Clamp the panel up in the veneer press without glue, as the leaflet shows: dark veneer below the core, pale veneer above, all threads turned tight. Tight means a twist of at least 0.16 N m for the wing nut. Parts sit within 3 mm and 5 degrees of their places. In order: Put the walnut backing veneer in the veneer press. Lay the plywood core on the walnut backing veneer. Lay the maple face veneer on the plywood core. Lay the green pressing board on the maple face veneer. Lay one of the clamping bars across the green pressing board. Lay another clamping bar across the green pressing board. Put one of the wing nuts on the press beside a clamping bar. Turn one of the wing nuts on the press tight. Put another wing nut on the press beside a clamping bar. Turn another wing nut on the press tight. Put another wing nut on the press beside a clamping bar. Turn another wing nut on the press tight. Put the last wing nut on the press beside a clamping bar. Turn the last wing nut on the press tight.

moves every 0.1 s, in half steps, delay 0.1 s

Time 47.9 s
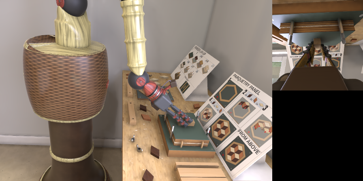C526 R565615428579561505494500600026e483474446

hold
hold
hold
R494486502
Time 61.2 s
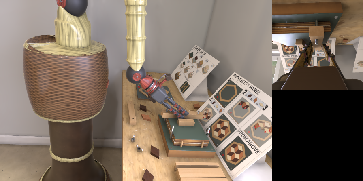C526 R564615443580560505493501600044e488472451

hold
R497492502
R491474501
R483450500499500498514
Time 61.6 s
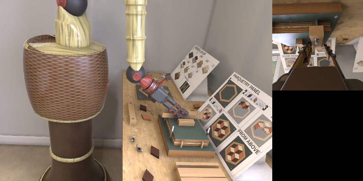C526 R563614443580560505493501600046e488471451

R466426500499498498500
R447418501502496499500
R422436502503490500500
R401466502504484499500
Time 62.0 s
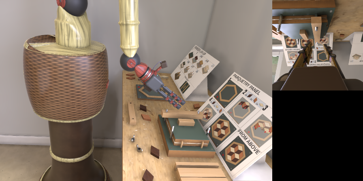C526 R555600443581559506492501600046e480459453

R392484504506478498500
R389492506506472498500
R395494509504460495500
R399498514504446492500
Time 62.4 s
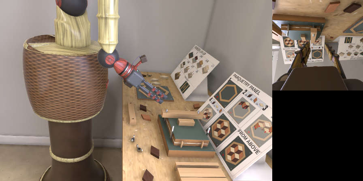C526 R533596444579557522475498597060e468453444

R404500517503434493500
R413500516498424494500
R429508514495418496500
R446518514491416501500
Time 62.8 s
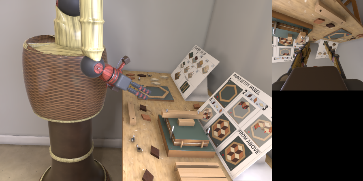C526 R514596447563553557433501574060e461456428

R469536515490418503500
R491552514489420505500
R502566513492426506500
R507568510492432506500
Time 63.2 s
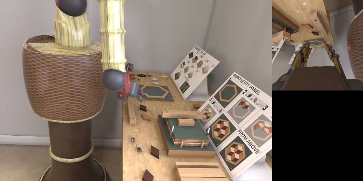C526 R509605450521559578403503524060e473463422

R503566510494450505500
R501558512494468502500
R497546512496484501500
R497532510
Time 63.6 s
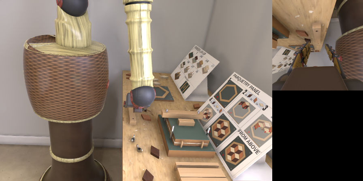C526 R510619452493561579400500491060e489476423

R497520507
R498512504
Re496514505
R498500501500500500500
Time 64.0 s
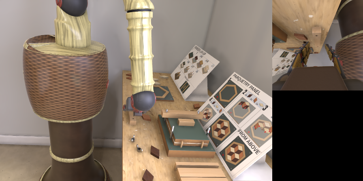C526 R510623452492562578400500490060e491481423

hold
hold
R499508508502500499488
R499520516503500500500
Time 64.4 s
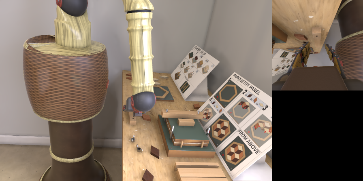C526 R510623452492562578400500490060e491482423

R499528516
R500528510
R497526507
R498520504
